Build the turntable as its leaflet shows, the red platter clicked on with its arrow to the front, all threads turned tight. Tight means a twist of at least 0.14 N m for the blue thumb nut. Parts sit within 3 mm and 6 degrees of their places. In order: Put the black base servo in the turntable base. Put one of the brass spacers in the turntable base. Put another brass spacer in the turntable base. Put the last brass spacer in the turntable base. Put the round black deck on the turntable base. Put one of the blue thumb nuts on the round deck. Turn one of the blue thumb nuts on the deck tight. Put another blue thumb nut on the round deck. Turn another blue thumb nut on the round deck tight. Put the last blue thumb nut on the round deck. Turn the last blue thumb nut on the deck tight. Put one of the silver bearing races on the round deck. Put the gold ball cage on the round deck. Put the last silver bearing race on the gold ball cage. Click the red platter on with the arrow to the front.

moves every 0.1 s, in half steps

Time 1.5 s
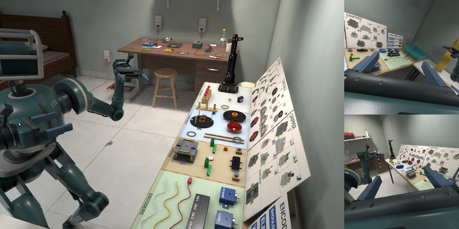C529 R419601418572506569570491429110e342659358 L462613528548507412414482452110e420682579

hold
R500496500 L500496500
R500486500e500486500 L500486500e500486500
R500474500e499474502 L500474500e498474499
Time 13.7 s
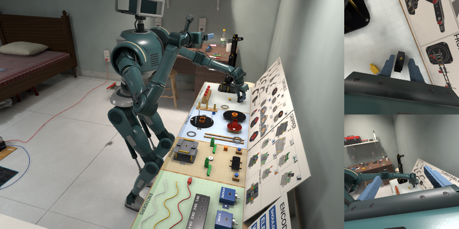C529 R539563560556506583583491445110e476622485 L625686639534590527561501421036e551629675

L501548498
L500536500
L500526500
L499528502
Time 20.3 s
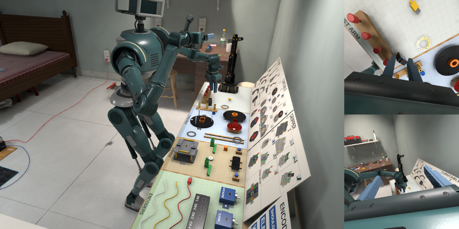C529 R538563560556506583583491445110e476622485 L573669630509600504551499414030e543628698

L493506496491466508500
L492508493488468509500
L495506493486468508500
L495506493487468506500
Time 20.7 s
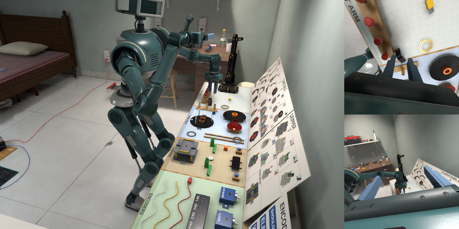C529 R538563560556506583583491445110e476622485 L571671628502600497571496430030e541631699

L494508494487466506500
L494508494486466508500
L495506493486468508500
L495506493487468506500
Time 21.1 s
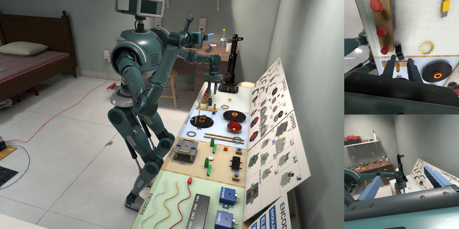C529 R538563560556506583583491445110e476622485 L570672627498599486587495451030e538633701

L495506493487468506500
L495506493486468508500
L495506493484468507500
L495508493486468508500
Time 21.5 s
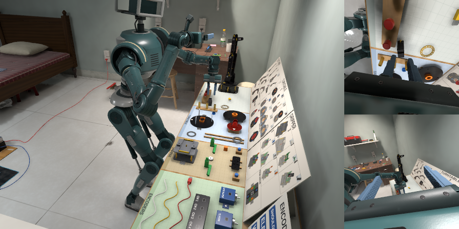C529 R539563560556506583583491445110e476622485 L569674625497597475597496474030e534635704

L497506494487468506500
L499504495490472506500
L498504496493480505500
L498502496494486503500
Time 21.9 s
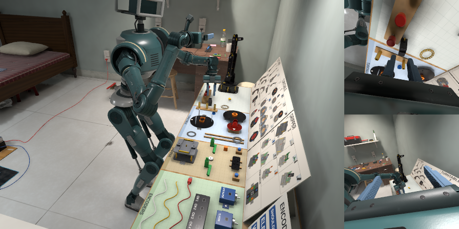C529 R538563560556506583583491445110e476622485 L568675624499594467600500495030e531637706

hold
hold
L500502500
hold
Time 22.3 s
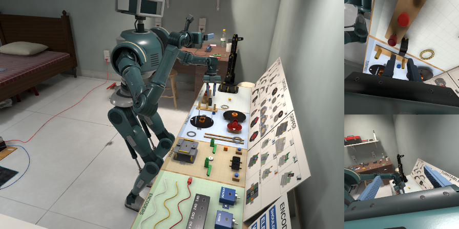C529 R538563560556506583583491445110e476622485 L568675624499594466600500498030e530637706

hold
hold
L500518500
L500536500
L498544499
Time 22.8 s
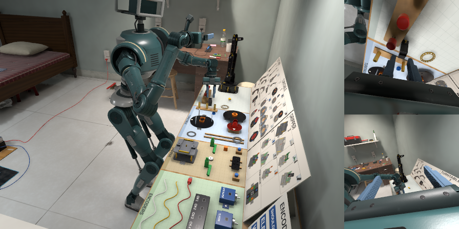C529 R538563560556506583583491445110e476622485 L568679624499594466600500498030e529638706

L501540498
L500532500
L500520500
L500512500
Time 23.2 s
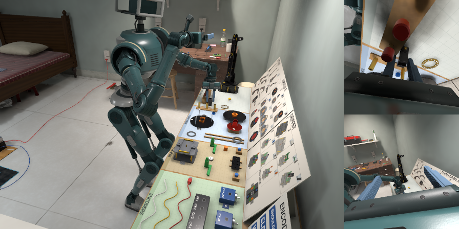C529 R538563560556506583583491445110e476622485 L568686623499594466600500498030e528641706

hold
hold
L500498500500500500480
hold
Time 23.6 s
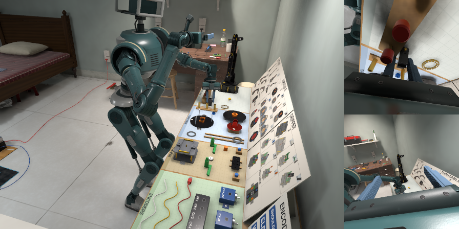C529 R538563560556506583583491445110e476622485 L568687623499594466600500498025e528641706

hold
hold
hold
hold
L502476501
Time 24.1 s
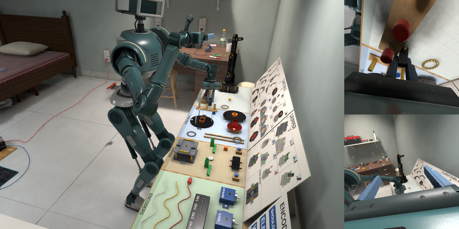C529 R539563560556506583583491445110e476622485 L568686623499594466600500498019e528641706

L502454501
L506448501505508499500
L514452499512520500500
L522460499517528498500
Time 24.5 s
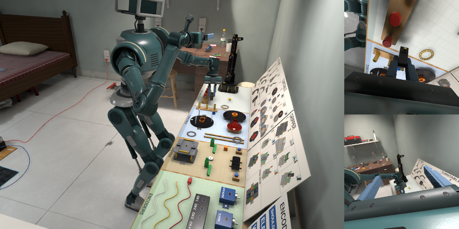C529 R538563560556506583583491445110e476622485 L570675624497596472599500488019e533637704

L526468499518530497500
L525478501517532494500
L522488501518532492500
L520492502519532490500
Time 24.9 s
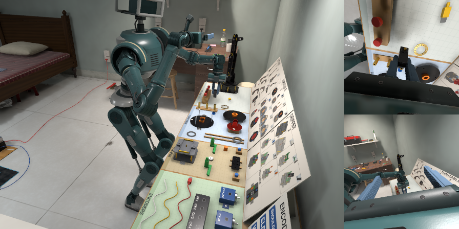C529 R539563560556506583583491445110e476622485 L575671624497599486593498464019e540634696

L522492501518532489500
L524492502518532489500
L524492502518532489500
L523492500517532491500
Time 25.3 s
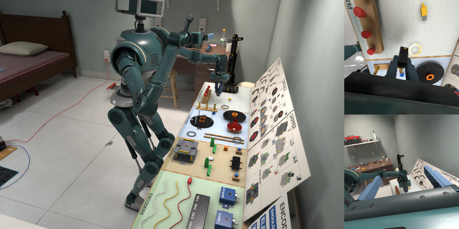C529 R539563560556506583583491445110e476622485 L581669624503600500581498442019e545630691

L525492501517532491500
L525496501516532488500
L525500501513532485500
L526502503511532481500
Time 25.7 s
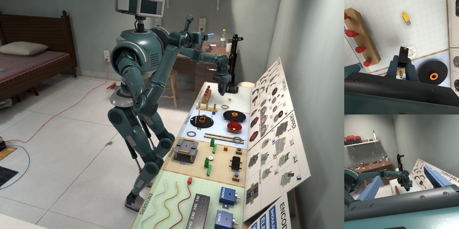C529 R539563560556506583583491445110e476622485 L586669624514599510564499423019e548627687

L524502502508532482500
L524504502508532482500
L525504501508532482500
L525504501510532483500
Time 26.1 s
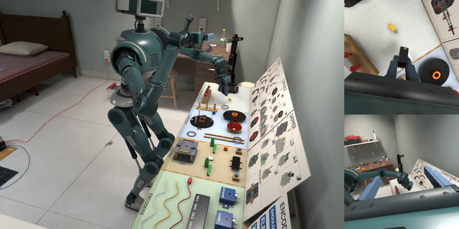C529 R538563560556506583583491445110e476622485 L592670625530595511543497410019e549625689

L524504502511532481500
L524504502509532480500
L525502501508532482500
L525504501506532482500
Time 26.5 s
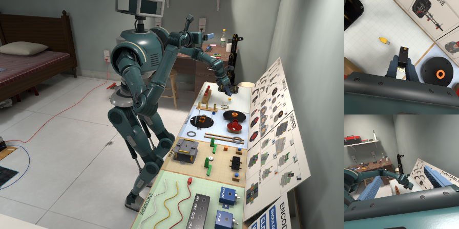C529 R538563560556506583583491445110e476622485 L597670625545589508519499402019e548624692

L525508501502532480500
L525512501500532479500
L526514503498532480500
L526514503496532479500
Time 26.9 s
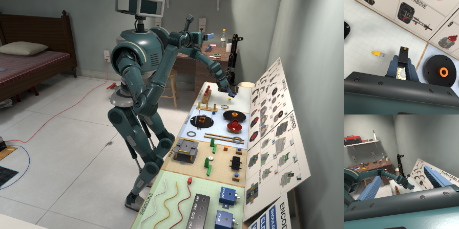C529 R539563560556506583583491445110e476622485 L603673625558581495495497400019e545624698

L527512502496532479500
L525514501496534479500
L524514502496534479500
L523514504496532479500
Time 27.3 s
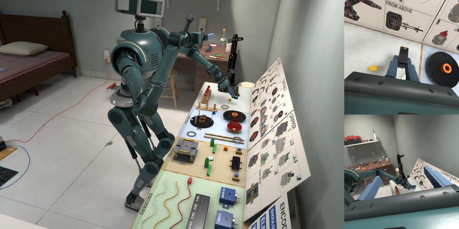C529 R538563560556506583583491445110e476622485 L608677626567571476469497405019e540624705

L522512501495532481500
L519512499495532481500e486494520
L516514500495528481500e489496515
L516526500496522486500e493508505
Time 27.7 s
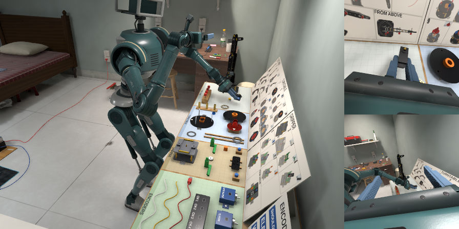C529 R538563560556506583583491445110e476622485 L613680626568560459449500414019e537624709

L515542502496516491500e490524497
L511542502497510494500e488532493
L505534503498506496500e488530493
L503524502498504499500e490524494
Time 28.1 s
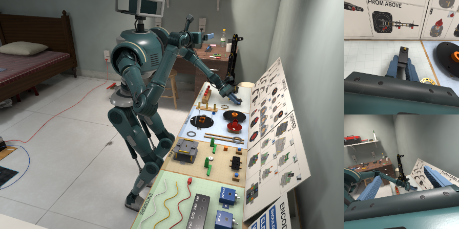C529 R538563560556506583583491445110e476622485 L615688626567557452442500418019e535629708

L502516501e491518495
L500508500
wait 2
L500502500
L500502500500500500511
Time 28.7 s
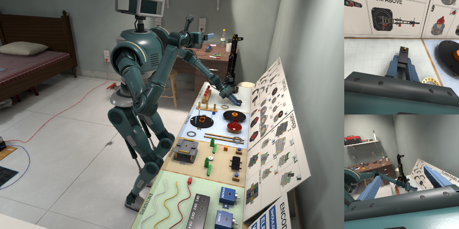C529 R538563560556506583583491445110e476622485 L615690626567556452442500419019e534632708

hold
L500502500
hold
L500500500502500501500
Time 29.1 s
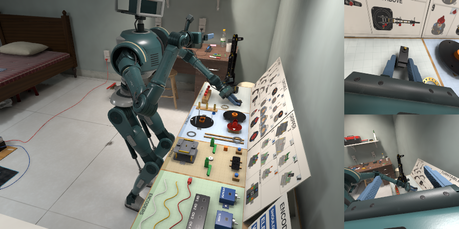C529 R538563560556506583583491445110e476622485 L615690626567557452442500419030e533632708

L501498498505500507500
L504498498508500514500
L505498496514500520500
L503496495519500527500
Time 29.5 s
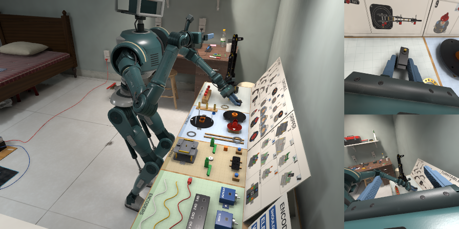C529 R538563560556506583583491445110e476622485 L615690626562566456442500419030e538627706

L503494495520500530500
L504496498520500530500
L502494497521500528500
L501494498519500527500
